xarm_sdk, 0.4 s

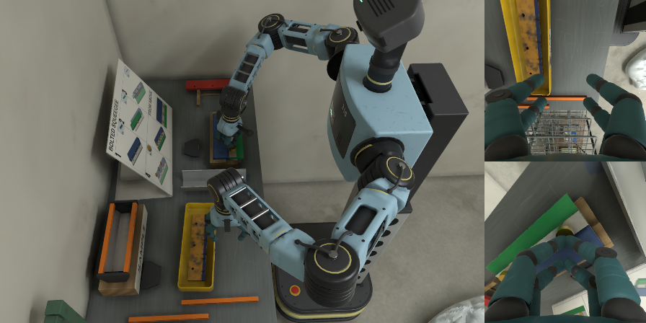R 418 -183 79, 8 -7 -99, 61 79 0, 0, tips 19 -4 130, 19 6 131, -19 3 131, -19 -7 130. L 424 217 175, 0 0 -100, -100 -1 0, 54, tips 19 35 131, 19 -35 131, -19 -35 130, -19 34 131. Base. Camera 412 704 1125, -3 -61 -80, -100 4 1
right.set_servo_cartesian([417.9, -183.5, 78.7, -179.8, 6.2, 142.3])
right.set_gripper_position(0)
right.move_thumb(18.7, -4.0, 130.3)
right.move_index(18.6, 5.7, 130.9)
right.move_middle(-18.6, 3.3, 130.6)
right.move_ring(-18.6, -6.7, 130.4)
left.set_servo_cartesian([423.6, 217.0, 175.1, -179.8, 0.0, -89.6])
left.set_gripper_position(412)
left.move_thumb(18.9, 35.3, 131.2)
left.move_index(18.6, -35.0, 130.7)
left.move_middle(-18.6, -34.5, 130.5)
left.move_ring(-18.6, 34.5, 130.8)
base.move(0.0, 0.0, 0.0)

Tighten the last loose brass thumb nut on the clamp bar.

right.set_servo_cartesian([404.1, -190.8, 70.8, -180.2, 6.6, 93.6])
right.set_gripper_position(4)
right.move_thumb(18.7, 12.1, 121.2)
right.move_index(18.6, -20.3, 114.6)
right.move_middle(-18.6, -20.7, 115.6)
right.move_ring(-18.6, 16.4, 116.5)
left.set_servo_cartesian([423.3, 217.3, 174.9, -179.8, 0.0, -89.6])
left.move_thumb(18.9, 34.8, 130.8)
left.move_index(18.6, -34.5, 131.5)
left.move_middle(-18.6, -34.3, 130.5)
left.move_ring(-18.6, 34.0, 130.7)
base.move(-0.1, -0.1, 0.0)
